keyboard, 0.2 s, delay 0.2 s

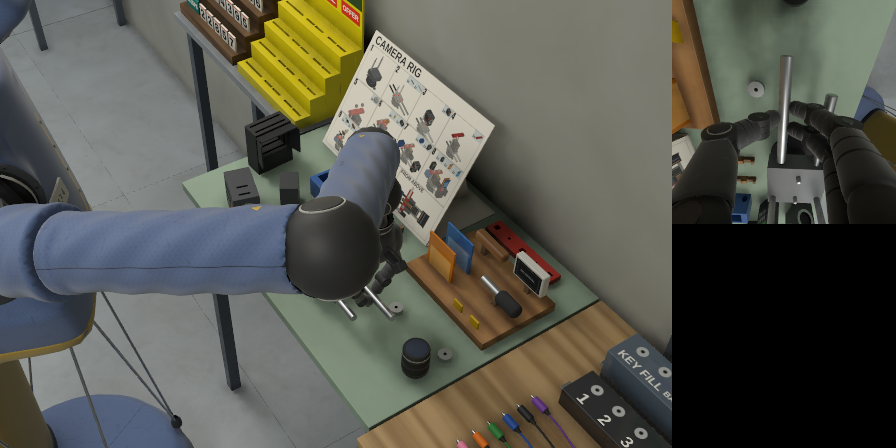R 55 1264 1110, -4 100 6, -85 0 -53, 8, tips 0 -16 176, 15 15 178, -15 15 178. Base. Camera 1342, -1 70 71, 100 1 0

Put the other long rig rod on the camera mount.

> x8
